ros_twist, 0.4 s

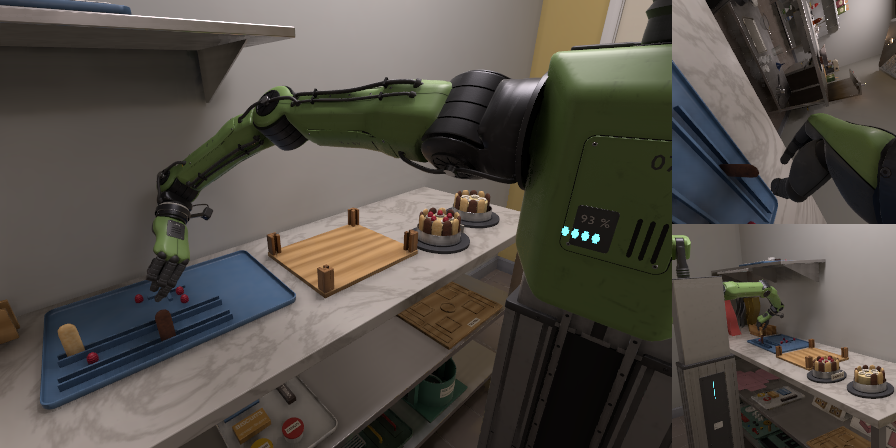R 357 -625 953, 56 -7 -82, 12 99 0, 13, tips 15 27 124, 15 66 126, 7 44 74, -10 40 66. Base. Camera 489 30 1323, -63 -67 -39, -72 69 -3

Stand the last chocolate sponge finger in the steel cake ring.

twist: {linear: {x: 0.002, y: 0.000, z: -0.008}, angular: {x: 0.00, y: 0.00, z: -0.01}}
gripper: {position: 0.013}
thumb: {thumb_x: 0.000, thumb_y: 0.000, thumb_z: 0.000}
index: {index_x: 0.000, index_y: 0.000, index_z: 0.000}
middle: {middle_x: 0.000, middle_y: 0.000, middle_z: 0.000}
ring: {ring_x: 0.000, ring_y: 0.000, ring_z: 0.000}
cmd_vel: {linear: {x: 0.000, y: 0.000}, angular: {z: 0.000}}
